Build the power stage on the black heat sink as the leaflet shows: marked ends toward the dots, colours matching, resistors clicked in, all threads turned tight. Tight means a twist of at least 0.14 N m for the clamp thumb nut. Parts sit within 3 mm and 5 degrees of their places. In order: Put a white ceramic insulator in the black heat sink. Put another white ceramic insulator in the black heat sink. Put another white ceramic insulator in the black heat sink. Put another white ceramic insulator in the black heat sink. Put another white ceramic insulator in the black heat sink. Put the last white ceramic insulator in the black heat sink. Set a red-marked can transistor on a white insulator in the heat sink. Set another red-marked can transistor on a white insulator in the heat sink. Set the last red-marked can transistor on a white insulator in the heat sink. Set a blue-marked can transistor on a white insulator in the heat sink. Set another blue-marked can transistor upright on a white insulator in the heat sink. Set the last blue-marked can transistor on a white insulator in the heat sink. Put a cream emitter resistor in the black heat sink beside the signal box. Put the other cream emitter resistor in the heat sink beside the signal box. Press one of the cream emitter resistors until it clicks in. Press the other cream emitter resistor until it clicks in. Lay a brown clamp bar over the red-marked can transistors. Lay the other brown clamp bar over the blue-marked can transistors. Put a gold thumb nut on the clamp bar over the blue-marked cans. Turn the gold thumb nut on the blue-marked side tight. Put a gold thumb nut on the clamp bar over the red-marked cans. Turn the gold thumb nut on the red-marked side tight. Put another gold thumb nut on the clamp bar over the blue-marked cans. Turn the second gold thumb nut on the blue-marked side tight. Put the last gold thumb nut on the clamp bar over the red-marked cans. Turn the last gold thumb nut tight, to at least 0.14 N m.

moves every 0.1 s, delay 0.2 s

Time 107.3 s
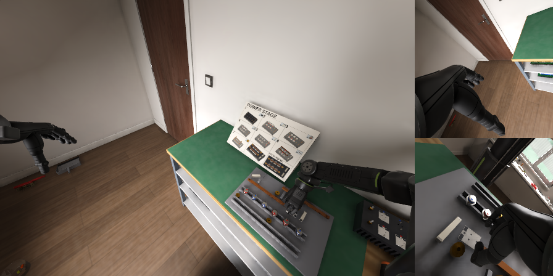C541 R591656315500600500430500428020t514517591i514562591m505537562r491534555l482533550e617564279 L406563311500600500513500401081t513510603i518411604m503410605r489410602l476412586e370543227

R502515500500498500500
R501514500
R500511499
R500507499
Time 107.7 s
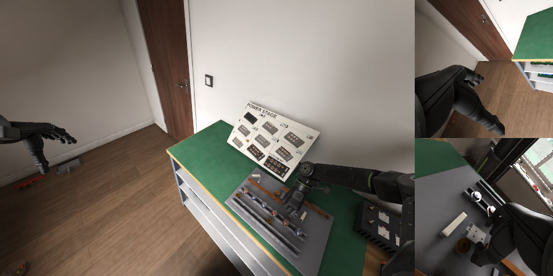C541 R592661315500600500432500426020t514517591i514562591m505537562r491534555l482533550e615567282 L406563311500600500513500401081t513510603i518411604m503410605r489410602l476412586e370543227

hold
hold
hold
hold
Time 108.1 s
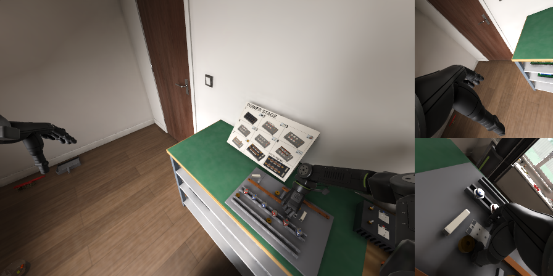C540 R592662315500600500432500426020t514517590i514561591m505537562r491534555l482533550e614568282 L406563311500600500513500401081t513510603i518411604m503410605r489410602l476412586e371543227

hold
Ri499501501
Rt500505500i500496501
hold
Ri500496501
Rt501503500i501495500
Rt500498500i500499500
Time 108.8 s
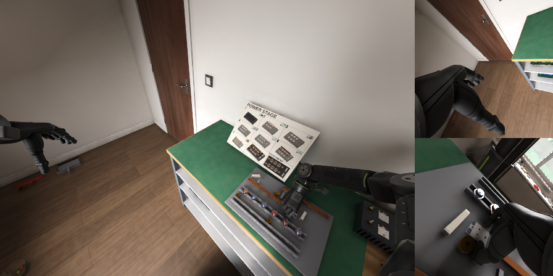C540 R592662315500600500432500426015t514520590i514558591m505537562r491534555l482533550e614568283 L406563311500600500513500401081t513510603i518411604m503410605r489410602l476412586e371543227

Rt500501499i500497499m500500499r500500499
Rt500504498i501495498m500500497r500500497l501500498
Rt500503499i500497499
Rt500503499m500500497
Rt500504499i500496499m500500497r500500498l500500498
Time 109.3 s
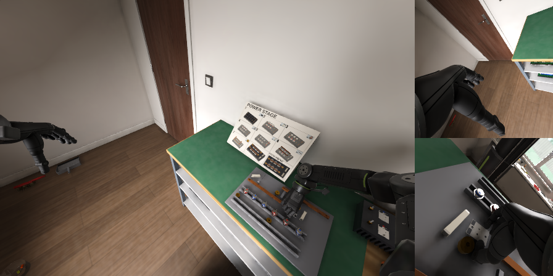C541 R592662315500600500432500426015t514520590i514557591m505537561r491534554l482533549e614568282 L406563311500600500513500401081t513510603i518411604m503410605r489410602l476412586e371543227

Rt500506498i501493498r500500498
Rm500500497r500500498l501500498
hold
Rm500500497r500500498l501501498
